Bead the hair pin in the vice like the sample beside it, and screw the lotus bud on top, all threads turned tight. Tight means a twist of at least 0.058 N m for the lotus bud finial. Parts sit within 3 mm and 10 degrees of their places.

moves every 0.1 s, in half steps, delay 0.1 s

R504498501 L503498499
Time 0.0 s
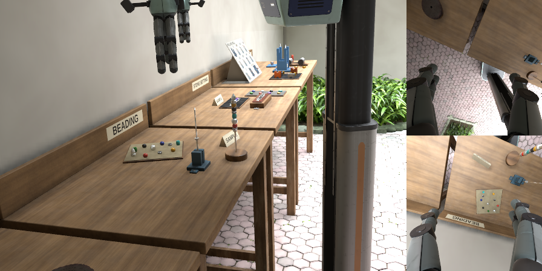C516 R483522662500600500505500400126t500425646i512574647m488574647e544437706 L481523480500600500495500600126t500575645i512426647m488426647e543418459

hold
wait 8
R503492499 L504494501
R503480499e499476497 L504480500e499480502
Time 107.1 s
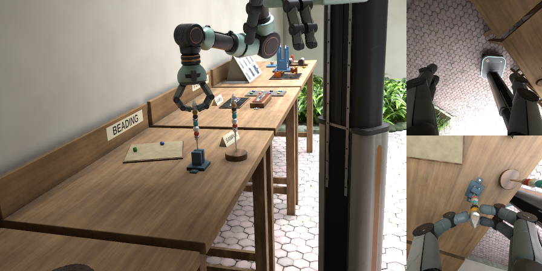C516 R490575588500600500592500538016t500483629i512516631m488515631e551529636 L529510427500600500456500590126t500575645i512426647m488426647e593405432

hold
hold
R502498501t500501500i500499499m500499499
Rt500505500i500494499m500495499
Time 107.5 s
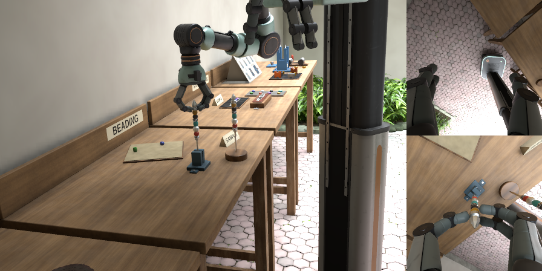C516 R489575588500600500587500549016t500483629i512516631m488515631e551529636 L529510427500600500456500590126t500575645i512426647m488426647e593405432

Ri500495500m500495500
Rt500499500i500495500m500495500
Rt500500499i500500499m500501500
Rt500502498i500499499m500499499
Rt500505497i500498498m500498498
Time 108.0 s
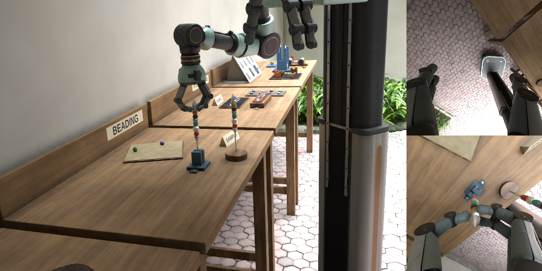C516 R490575588500600500588500548011t500484630i512512630m488512631e551529636 L529510427500600500456500590126t500575645i512426647m488426647e593405432

hold
hold
R503498503499528502500t500504498i500497499m500497499
R503498503497574501500
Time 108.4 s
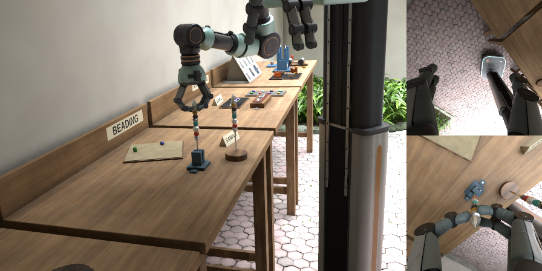C516 R489575587500600500588500547009t500485629i512512630m488512630e551529636 L529510427500600500456500590126t500575645i512426647m488426647e593405432

R503498503498608499500
R503498503500620500500t500505498i500497499
R504498501500620500500
R504498501500620500500m500496498
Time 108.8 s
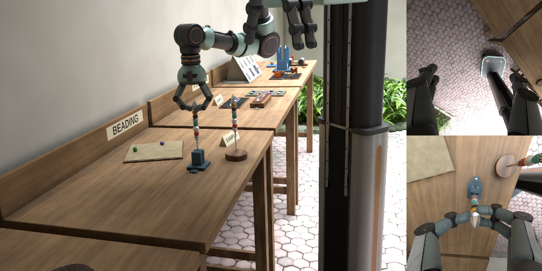C516 R489575588500600500597500475009t500485629i512511630m488511630e551528637 L529510427500600500456500590126t500575645i512426647m488426647e593405432

R503498503500620500500
R504498501500620500500
R504498501498620499500
R504498501498618499500
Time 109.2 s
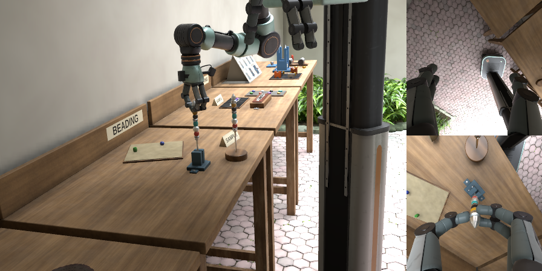C516 R490575588500600500544500410008t500485629i512511630m488511630e551528637 L529510427500600500456500590126t500575645i512426647m488426647e593405432

R502498501500620500500
R503498499500622500500
R503498499500620500500
R502498501500620500500
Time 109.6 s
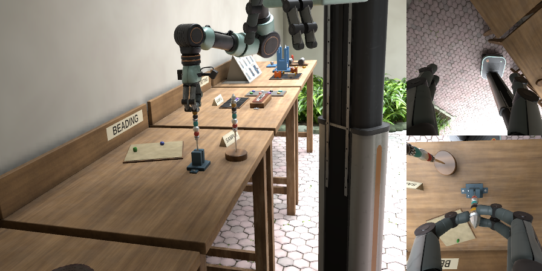C516 R490575588500600500451500413008t500486629i512511630m488511630e551528637 L529510428500600500456500590126t500575645i512426647m488426647e593405432

R502498501500618500500
R502498501500618500500
R503498499500620500500
R500498500500622500500
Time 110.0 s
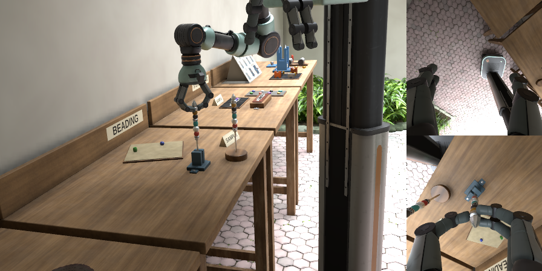C516 R490575588500600500403500478008t500486629i512511630m488511630e551528637 L529510427500600500456500590126t500575645i512426647m488426647e593405432

R500498500500622500500
R500498500500620500500
R500498500500622500500
R500498500500622500500
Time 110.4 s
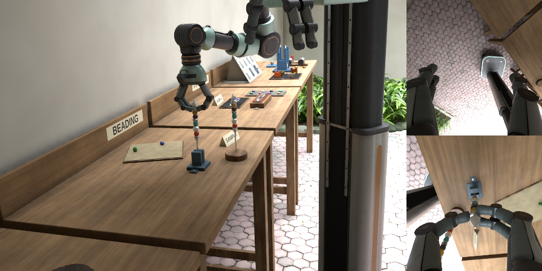C516 R490575587500600500414501551008t500486629i512511630m488511630e551528637 L529510427500600500456500590126t500575645i512426647m488426647e593405432

R499498502500620500500
R499498502500620500500
R501498503500620500500
R501498503500622500500
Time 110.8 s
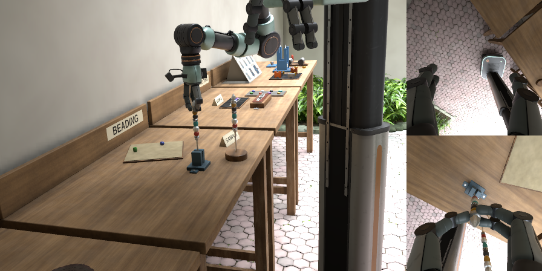C516 R490575587500600500482501598008t500486629i512511630m488511630e551528637 L529510427500600500456500590126t500575645i512426647m488426647e593405432

R501498503500620500500
R501498503500604500500
R501498503500558500500
hold
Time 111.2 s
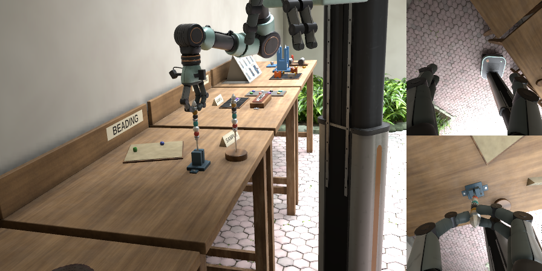C516 R490575587500600500555501584008t500486629i512511630m488511630e551528637 L529510427500600500456500590126t500575645i512426647m488426647e593405432

hold
Rt500504498
Rt500502499i500499499m500499499
R501498503500498500500t500499500i500501500m500501500
R501498503500490500500t500498500i500502500m500502500
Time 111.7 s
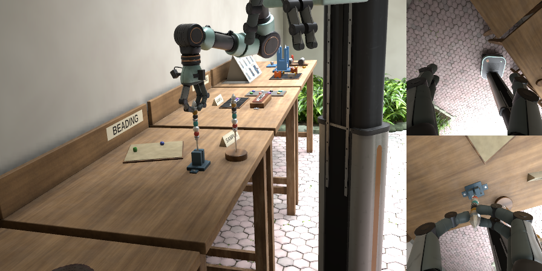C516 R490575587500600500557500582009t500485630i512511630m488511630e551528637 L529510427500600500456500590126t500575645i512426647m488426647e593405432

R501498503500452500500t500497500i500503500m500503500
R504498501500408500500
R504500501500384500500
R502500501500380500500i500501500m500501500
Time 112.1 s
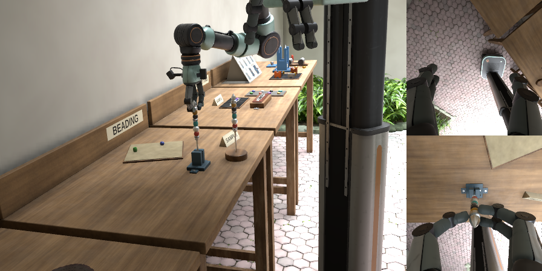C516 R490575587500600500517500599015t500482630i512514630m488514630e551528637 L529510427500600500456500590126t500575645i512426647m488426647e593405432

R501500503500380500500t500501500i500501500m500501500
R501498503500380500500i500501500m500501500
R503498503500382500500
R502498501499382502500
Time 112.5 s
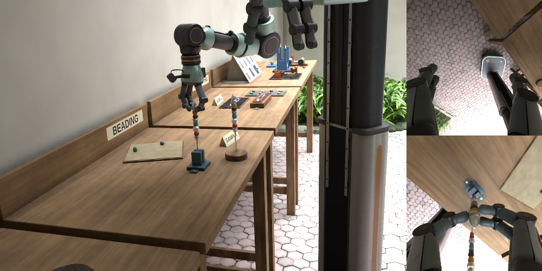C516 R490575588500600500437500577015t500483630i512515630m488515630e551529637 L529510427500600500456500590126t500575645i512426647m488426647e593405432

R502500501499382502500
R501500503500382500500
R503498503500382500500
R501498503500380500500
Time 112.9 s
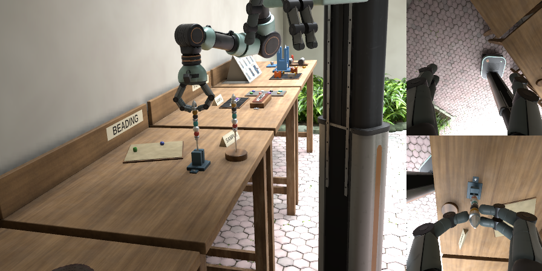C516 R490575588500600500400500493015t500483630i512515630m488515630e551528637 L529510427500600500456500590126t500575645i512426647m488426647e593405432

R501498503500380500500
R501498503500382500500
R501498503500382500500
R502500501500382500500
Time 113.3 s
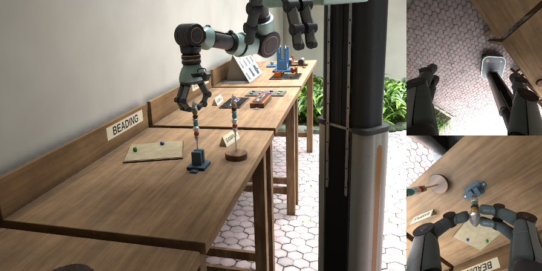C516 R490575588500600500431500427015t500483630i512515630m488515630e551528638 L529510427500600500456500590126t500575645i512426647m488426647e593405432

R500500500500380500500
R500500500500380500500
R499498502500382500500
R501498503500380500500
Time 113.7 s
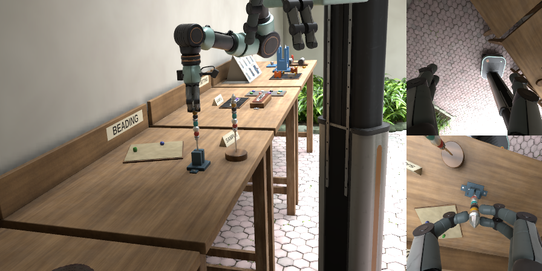C516 R490575588500600500509500400015t500483630i512515630m488515630e551528637 L529510427500600500456500590126t500575645i512426647m488426647e593405432

R501498503500382500500
R502500501499380502500
R502500501499378502500
R502498501500380500500
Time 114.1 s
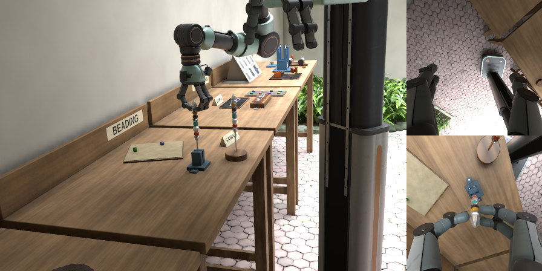C516 R490575588500600500587500450015t500483630i512515630m488515630e551528638 L529510427500600500456500590126t500575645i512426647m488426647e593405432

R502498501500380500500
R502498501500380500500
R502500501500382500500
R502498501500416500500
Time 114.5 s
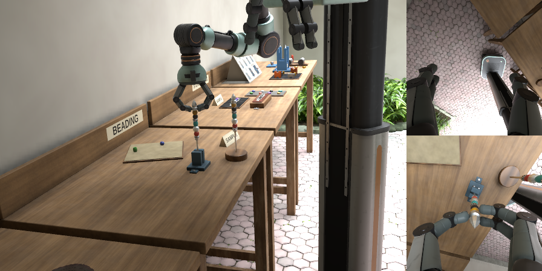C516 R490575588500600500597500523015t500483630i512515630m488515630e551528637 L529510427500600500456500590126t500575645i512426647m488426647e593405432

R502498501499460502500
hold
hold
Rt500502500i500498500m500499500
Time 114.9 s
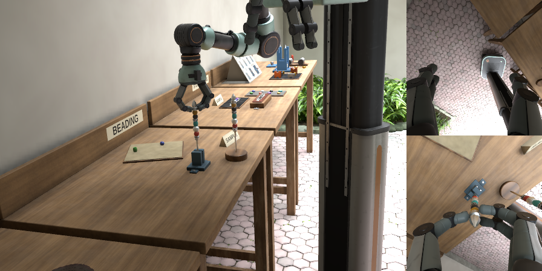C516 R490575587500600499587501549015t500483630i512515630m488515630e551528637 L529510427500600500456500590126t500575645i512426647m488426647e593405432

Rt500505500i500495500m500495500
Rt500503500
Rt500500499i500495500m500495500
Rt500500499i500499500m500500499
Rt500503498i500499499m500499499
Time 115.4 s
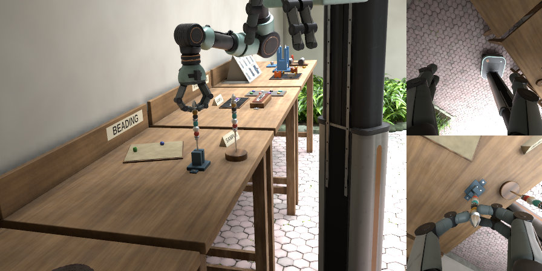C516 R490575587500600500587500549010t500484630i512512631m488511631e551528637 L529510427500600500456500590126t500575645i512426647m488426647e593405432

Rt500506497i500498498m500498498
Ri500497498
R501500503500502500500
R503500503500534500500t500505498i500496498m500497499
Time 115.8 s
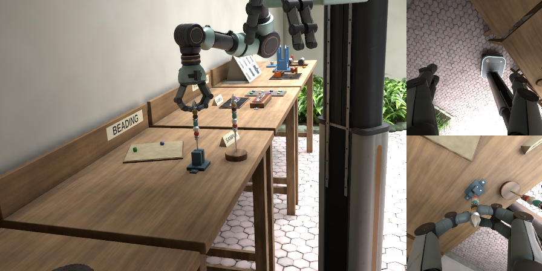C516 R489575587500600499588500548009t500486629i512512630m488512630e551528637 L528510427500600500456500590126t500575645i512426647m488426647e593405432

R503498503500580500500
R503498503500610500500
R503500503500618500500
R503500503500622500500
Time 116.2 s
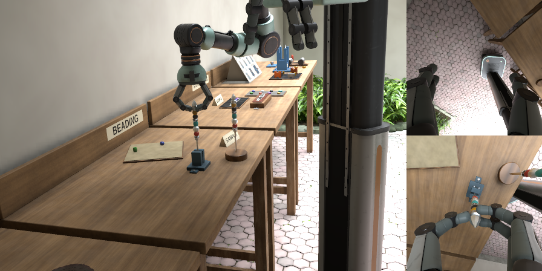C516 R489575588500600500600500493009t500486629i512511630m488511630e551528637 L529510427500600500456500590126t500575645i512426647m488426647e593405432

R503498503500620500500
R504498501500618500500
R504500501498618499500
R504500501498622499500
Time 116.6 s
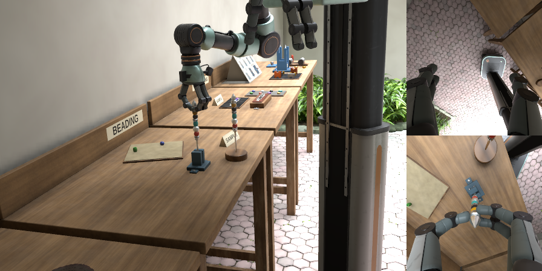C516 R490575588500600500561500421009t500485630i512511630m488511630e551528637 L529510427500600500456500590126t500575645i512426647m488426647e593405432

R504500501500620500500
R502498501500620500500
R502498501500620500500
R502500501500622500500
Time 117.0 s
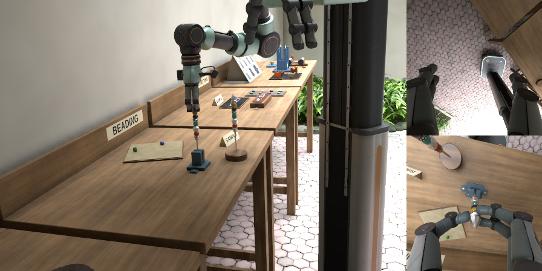C516 R490575588500600500480500402008t500486629i512511630m488511630e551528637 L529510427500600500456500590126t500575645i512426647m488426647e593405432

R502500501500618500500
R502500501500618500500
R500500500500620500500
R500500500500620500500
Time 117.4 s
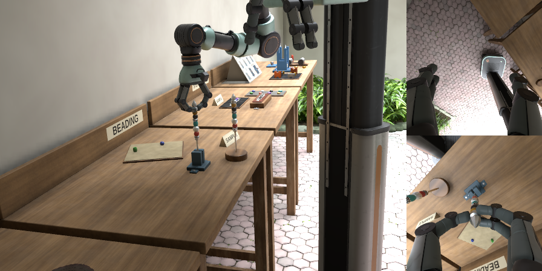C516 R490575588500600500413500451008t500486629i512511630m488511630e551528637 L529510427500600500456500590126t500575645i512426647m488426647e593405432

R500500500499620502500
R500500500499620502500
R499500502500620500500
R499500502500620500500
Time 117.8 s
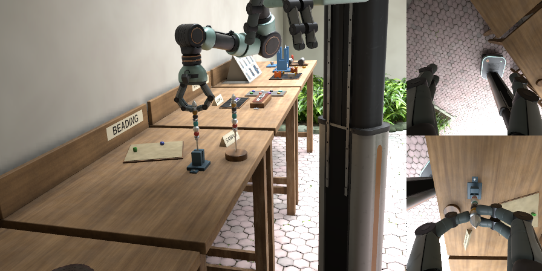C516 R490575588500600500406500534008t500486629i512511630m488511630e552528637 L529510427500600500456500590126t500575645i512426647m488426647e593405432

R499500502500620500500
R499500502500618500500
R499500502500620500500
R501500503500622500500
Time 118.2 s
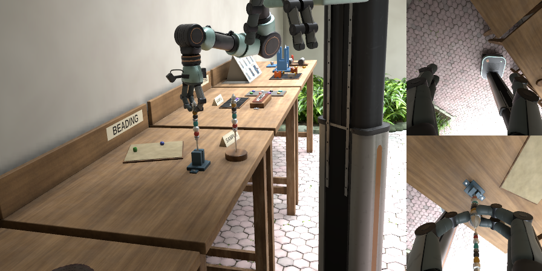C516 R490575587500600500464500593008t500486629i512511630m488511630e551529636 L529510427500600500456500590126t500575645i512426647m488426647e593405432

R501500503500618500500
R501500503500618500500
R501500503500598500500
R501500503500554500500
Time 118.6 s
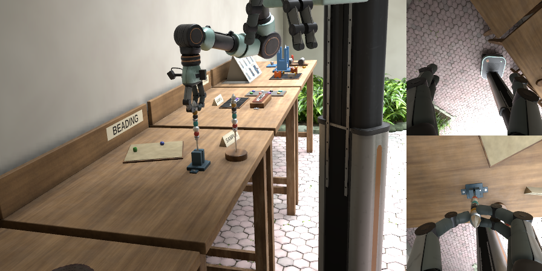C516 R490575587500600500551500586008t500486629i512511630m488511630e551529636 L529510427500600500456500590126t500575645i512426647m488426647e593405432

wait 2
Rt500504498i500498499
Rt500501500i500499500m500499500
Rt500499500i500501500m500501500
R503500503498490499500t500498500i500502500m500502500
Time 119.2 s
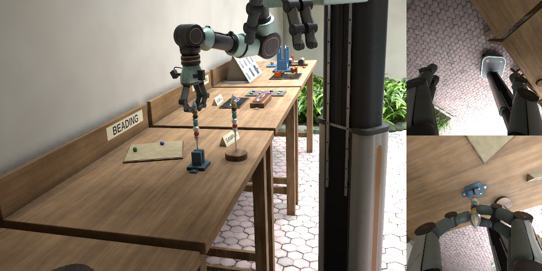C516 R490575587500600501557499582010t500485630i512512630m488512630e551529636 L529510427500600500456500590126t500575645i512426647m488426647e593405432

R503500503498450499500t500497500i500503500m500503500
R501500503499408502500
R501498503499388502500
R502498501500382500500
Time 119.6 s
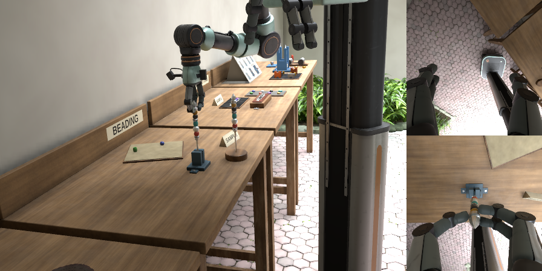C516 R490575588500600500518500598015t500482630i512514630m488514630e551529637 L529510427500600500456500590126t500575645i512426647m488426647e593405432

R504498501500380500500t500501500i500501500m500501500
R502500501500378500500
R501498503500380500500
R501498503500380500500m500501500
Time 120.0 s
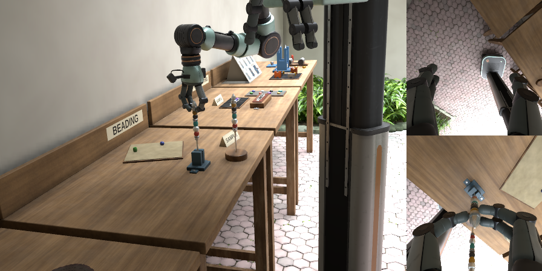C516 R490575588500600500429500570015t500483630i512515630m488515630e551529636 L529510427500600500456500590126t500575645i512426647m488426647e593405432

R501498503499382502500
R501500503499382502500
R503500503500382500500
R501500503500382500500
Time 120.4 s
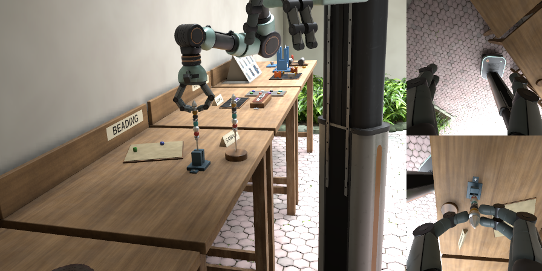C516 R490575588500600500400500504015t500483630i512515630m488516630e552528637 L529510427500600500456500590126t500575645i512426647m488426647e593405432

R501498503500382500500
R501498503500380500500
R501498503500380500500
R502500501500380500500
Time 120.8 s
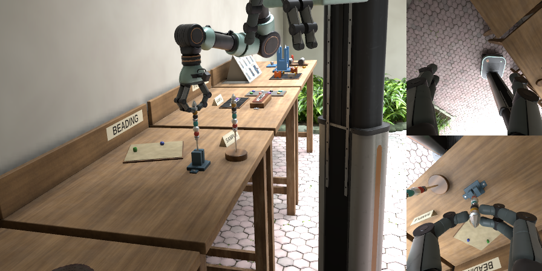C516 R490575588500600500431500428015t500483630i512515630m488516630e551528637 L529510427500600500456500590126t500575645i512426647m488426647e593405432

R500500500500382500500
R500498500500382500500
R499498502500380500500
R501498503500380500500
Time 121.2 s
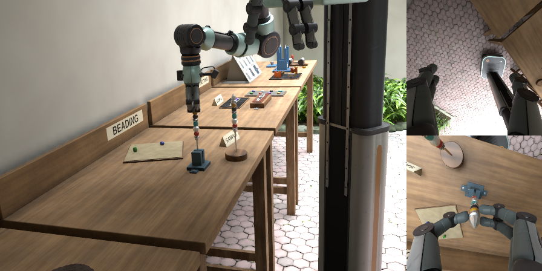C516 R490575588500600500518500402015t500483630i512515630m488516630e551528637 L529510427500600500456500590126t500575645i512426647m488426647e593405432

R501500503500378500500
R502500501500380500500
R502498501500382500500
R502498501500380500500
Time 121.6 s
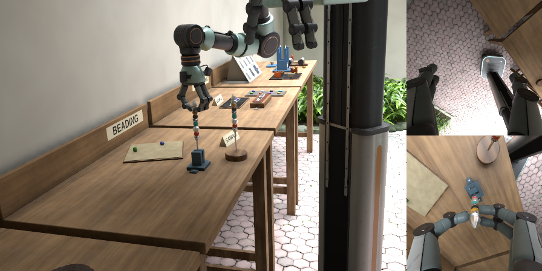C516 R490575588500600500581500441015t500483630i512515630m488516630e551528637 L529510427500600500456500590126t500575645i512426647m488426647e593405432

R502498501500382500500
R502500501500382500500
R502500501499384502500
R502498501499416502500
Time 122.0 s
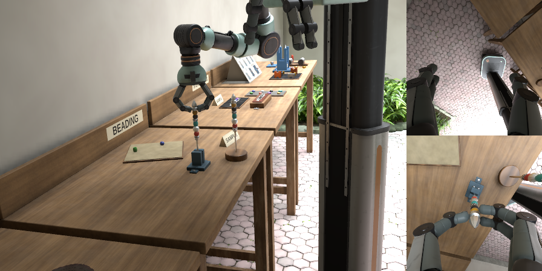C516 R490575588500600500595500532015t500483630i512515630m488516630e551529637 L529510427500600500456500590126t500575645i512426647m488426647e593405432

R501498503500462500500
R501498503500490500500
hold
Rt500502500i500499500m500499500
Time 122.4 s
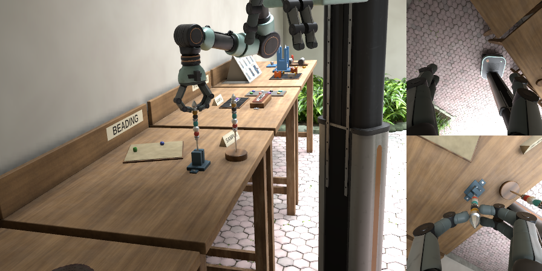C516 R489575588500600500588500547015t500483630i512515630m488516630e551528637 L529510427500600500456500590126t500575645i512426647m488426647e593405432

Rt500505500i500495500m500495500
Rt500505500
Rt500500499i500495500m500495500
Rt500501499i500499500m500499500
Rt500505496i500497498m500497498
Rt500510494i500494496m500494496
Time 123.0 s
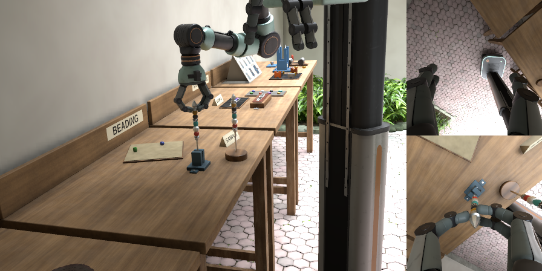C516 R490575588500600500588500547010t500484630i512511631m488512631e551528637 L529510427500600500456500590126t500575645i512426647m488426647e593405432

Rt500513492i500492495m500492495
R502498501500502500500t500511493
R504498501500534500500t500511494m500492496
R504498501500580500500
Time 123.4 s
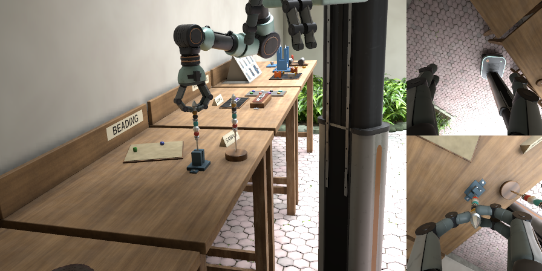C516 R489575588500600500592500539007t500487629i512510629m488511630e551529637 L528510427500600500456500590126t500575645i512426647m488426647e593405432

R504498501500608500500
R504498501500620500500i500493497
R504498501500620500500
R504498501500622500500
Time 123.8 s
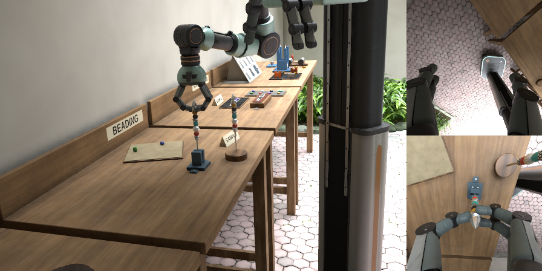C516 R489575588500600500592500460006t500487629i512510629m488511630e551528637 L529510428500600500456500590126t500575645i512426647m488426647e593405432

R504498500500618500500
R504498500499618502500
R503498499499618502500
R503498499500618500500
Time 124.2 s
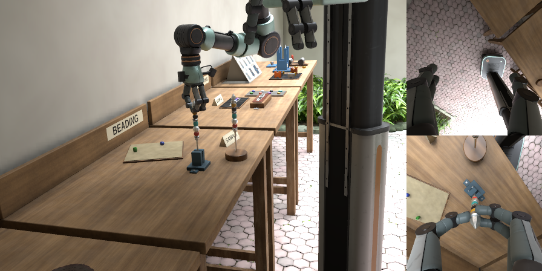C516 R490575588500600500532500405006t500487629i512509630m488511630e551528637 L529510428500600500456500590126t500575645i512426647m488426647e593405432

R503498499500622500500
R503498499500620500500
R501498498500620500500
R500498500500620500500
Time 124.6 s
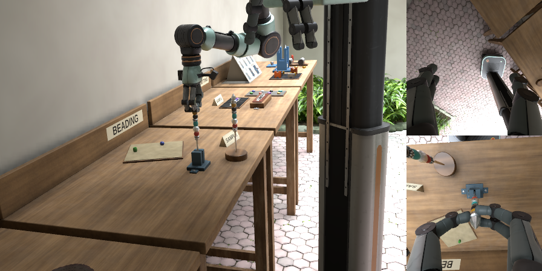C516 R490575588500600500449500414006t500487629i512509630m488511630e551528637 L529510427500600500456500590126t500575645i512426647m488426647e593405432

R500498500499622502500
R500498500499622502500
R500498500500618500500
R500498500500620500500
